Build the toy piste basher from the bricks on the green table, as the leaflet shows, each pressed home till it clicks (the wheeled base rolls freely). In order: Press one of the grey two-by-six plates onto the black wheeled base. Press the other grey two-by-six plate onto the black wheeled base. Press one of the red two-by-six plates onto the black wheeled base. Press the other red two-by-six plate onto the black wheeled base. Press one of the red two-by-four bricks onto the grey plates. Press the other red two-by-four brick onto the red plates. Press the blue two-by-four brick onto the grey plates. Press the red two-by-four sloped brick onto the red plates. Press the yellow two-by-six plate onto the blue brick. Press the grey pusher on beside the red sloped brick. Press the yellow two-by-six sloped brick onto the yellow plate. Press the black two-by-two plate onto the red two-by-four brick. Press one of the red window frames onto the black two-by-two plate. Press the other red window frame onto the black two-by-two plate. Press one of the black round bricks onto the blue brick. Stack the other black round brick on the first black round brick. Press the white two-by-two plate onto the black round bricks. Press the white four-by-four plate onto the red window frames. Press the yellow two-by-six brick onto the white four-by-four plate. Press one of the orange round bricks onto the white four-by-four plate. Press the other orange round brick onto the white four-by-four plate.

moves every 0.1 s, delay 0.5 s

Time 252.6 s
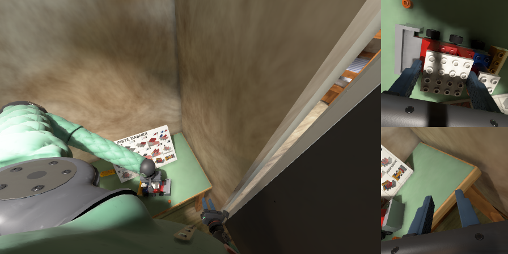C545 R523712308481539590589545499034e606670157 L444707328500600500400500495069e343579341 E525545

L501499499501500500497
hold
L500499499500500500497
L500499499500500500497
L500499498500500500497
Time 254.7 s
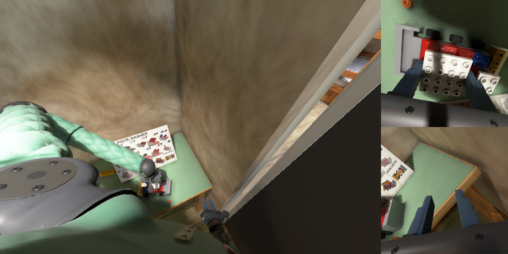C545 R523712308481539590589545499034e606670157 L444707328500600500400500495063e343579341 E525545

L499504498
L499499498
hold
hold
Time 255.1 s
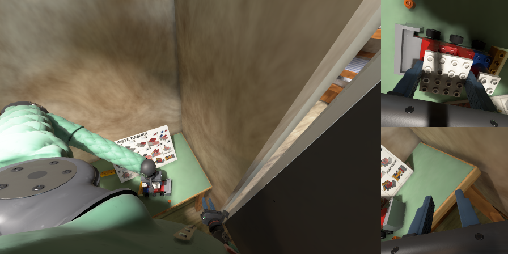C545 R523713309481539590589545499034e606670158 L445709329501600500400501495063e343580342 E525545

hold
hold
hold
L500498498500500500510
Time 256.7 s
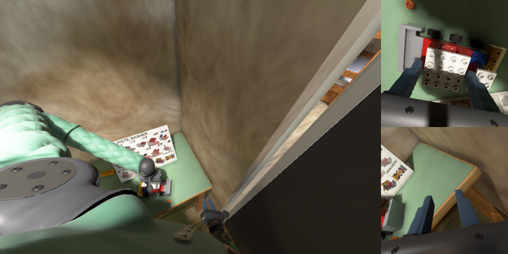C545 R523712308481539590589545499034e606670157 L444703327500600500400500495069e342578340 E525545

L441495496497464499500e471464443
L438499492497467499500e477467441
L437502489498470500500
L436503487498472500500
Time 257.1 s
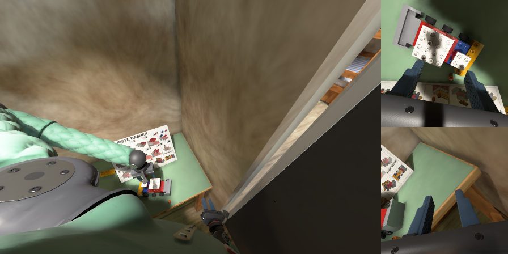C545 R523712308481539590589545499034e606670157 L434690330502600499406501466054e331566327 E525545

L437506489498473501500e490475455
L437508491498473501500
L438511495499472502500
L437514498499470502500e497489476
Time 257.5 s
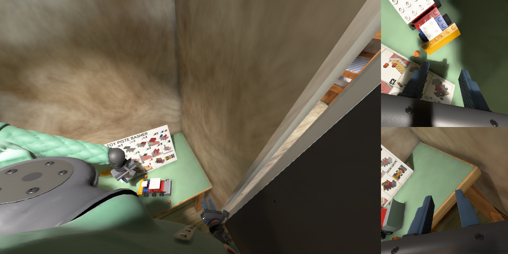C545 R524712308481539590589545499034e607670158 L406689328505600496439500421048e318548298 E525545

L440517508500468503500e498499485
L445521519500468503500e499509498
L456525531501474503500e501517516
L465528542502482504500e503522530
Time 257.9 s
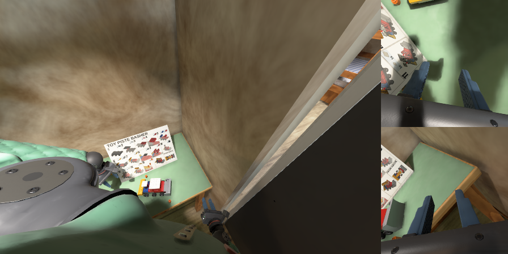C545 R524713309481539590589545499034e607670158 L383692325506600495469497405048e316540285 E525545

L477529548502491503500e506526540
L486529548501497502500
L493527541501499502500
L498524529e514517544
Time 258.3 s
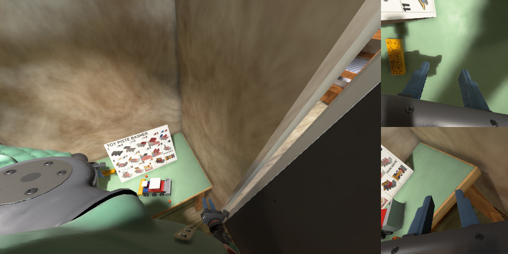C545 R524712309481539590589545499034e607670159 L359700331504600497514496401048e315539279 E525545

L500515515
L501507505
hold
hold
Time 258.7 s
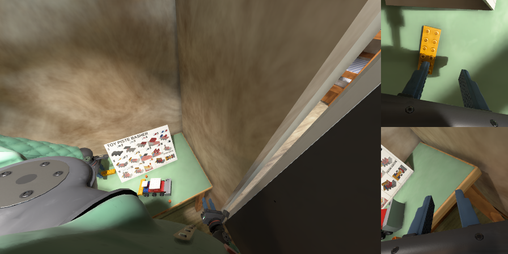C545 R524712308481539590589545499034e607670158 L349715352501600499527499404048e319551297 E525545

hold
hold
L501510500500501500500
L502521500
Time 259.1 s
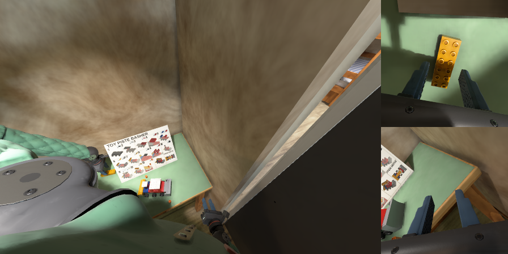C545 R524713308481539590589545499034e607670157 L349720356501600499527499404048e321553304 E525545

L502520500
L501511499501500501500
L500504498
L500501498500500500460
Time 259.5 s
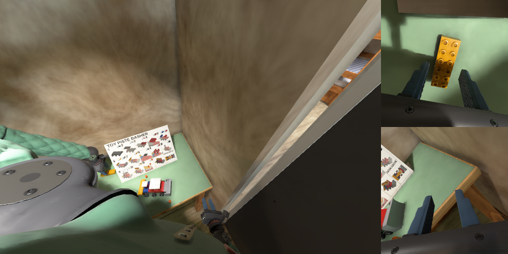C545 R524713308481539590589545499034e607670158 L349721356500600500526500404048e321553305 E525545

L500499498500500500460
L501499499500500500460
L501498499500500500469
hold
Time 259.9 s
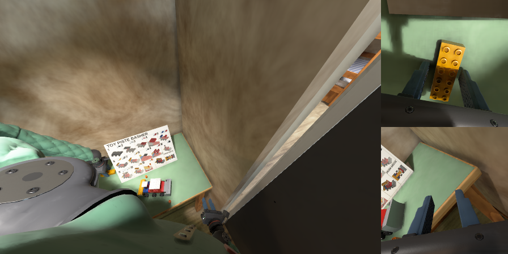C545 R524713308481539590589545499034e607670157 L350728356500600500526500403048e324558311 E525545

hold
hold
hold
L501496497
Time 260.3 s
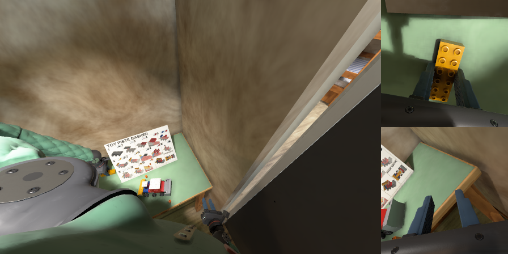C545 R524713308481539590589545499034e607670157 L349729356500600500526500403030e324558312 E525545

L501483492
Re499502503 L502469484e490480476
L504460470500501500500
L509460458500502500500
L515464452500502500500
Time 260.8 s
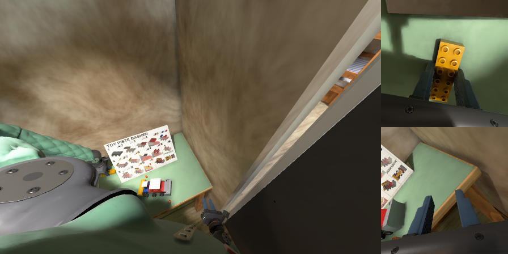C545 R524713308481539590589545499034e607670157 L349728356500600500526500403030e324558312 E525545

L521469450500503500500
L529472452500503499500e494481467
L536475457500503499500e496487473
L545477464500503500500e497494481
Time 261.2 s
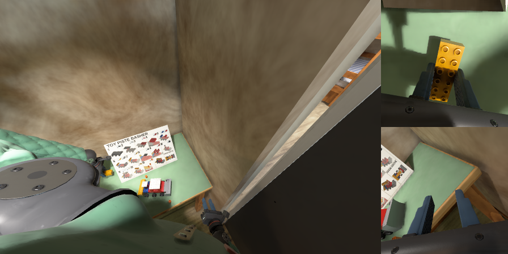C545 R524713308481539590589545499034e607670157 L351716347500600500525500403030e320550302 E525545

L551480470500503500500e499501493
L555483479500503500500e499509501
L559486485499503499500e501515513
L560488491499503499500e503520523
